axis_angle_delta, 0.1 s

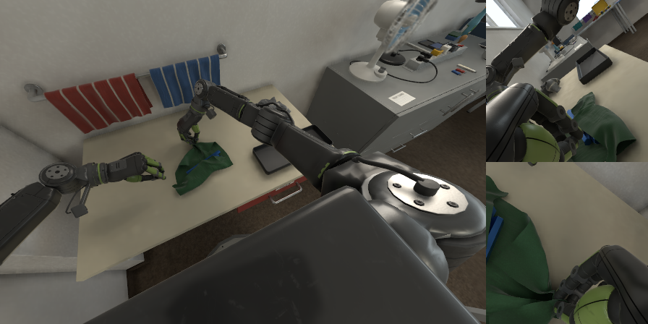R 584 -34 806, -8 0 -100, 2 100 0, 0, tips 16 41 124, 22 54 126, 4 54 126, -12 48 122, -28 49 110. L 437 110 863, 1 -50 -87, 0 87 -50, 0, tips 16 -45 122, 25 -52 126, 5 -48 124, -10 -42 60, -22 -40 54. Base. Head -26 57. Camera 88 -29 1348, 48 -24 -84, -44 -90 0

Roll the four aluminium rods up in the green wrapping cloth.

right position: -0.2 -0.1 0.1; rotation: -0.21 -0.97 -0.08 0.2; thumb: 0.1 1.8 -0.8; index: -0.2 -1.2 -0.5; middle: 0.0 -0.7 -0.3; ring: 0.0 0.1 0.0; little: 0.0 0.0 0.0
left position: -0.2 0.0 0.1; rotation: 0.21 -0.96 0.19 0.2; thumb: -0.1 0.0 0.0; index: -0.1 0.2 0.0; middle: 0.0 -0.1 0.1; ring: 0.0 0.0 -0.1; little: 0.0 0.0 0.0
